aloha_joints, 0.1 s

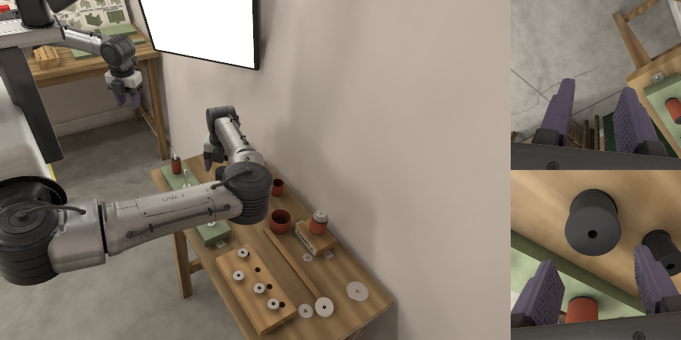R joints 84 10 -96 86 85 -82 29, 517 37 88, -1 0 -100, 74 -68 0, 67. L joints 100 80 -98 135 92 -90 99, 351 350 189, 0 0 -100, 70 -72 0, 39. Torso joints 274. Base. Camera 131 -699 842, 42 61 -67, 85 -53 6
[1.737, 1.391, -1.714, 2.348, 1.605, -1.565, 1.730, 0.42, 1.463, 0.173, -1.679, 1.494, 1.480, -1.439, 0.503, 0.72, 0.274, 0.000, 0.000, 0.000]

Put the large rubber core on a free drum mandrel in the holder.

[1.740, 1.390, -1.712, 2.348, 1.609, -1.568, 1.729, 0.42, 1.459, 0.169, -1.691, 1.484, 1.474, -1.425, 0.499, 0.72, 0.272, 0.000, 0.000, 0.000]
